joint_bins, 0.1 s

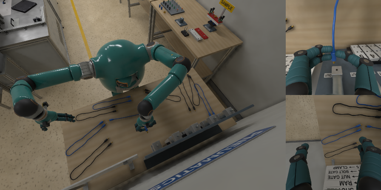R joints -12 99 59 108 110 -115 -64, 315 -465 256, 0 0 -100, 0 100 0, 126, tips 0 -75 146, 12 74 147, -12 74 147. L joints 132 36 -93 81 112 -80 -28, 514 -25 207, 13 -2 -99, 13 99 0, 5, tips 0 13 129, 12 -9 130, -12 -10 131. Torso joints 445. Base. Camera 673 -126 974, -42 20 -88, 40 92 2

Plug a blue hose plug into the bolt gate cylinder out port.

128 128 128 128 128 128 128 255 128 128 128 128 128 128 128 128 128 124 124 128 117 127 127 121 0 128 128 128 128 128 128 128 128 128 128 128 128 128
